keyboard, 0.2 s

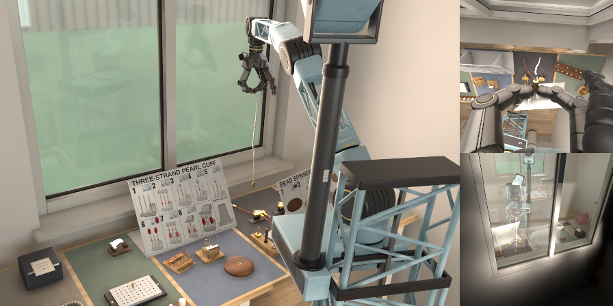R 124 532 1880, 0 100 -1, 81 1 58, 2, tips 0 -15 159, 30 95 176, 0 10 161, -30 95 176. Camera 1054, 2 40 92, 100 -4 0

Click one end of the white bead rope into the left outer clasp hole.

> x2
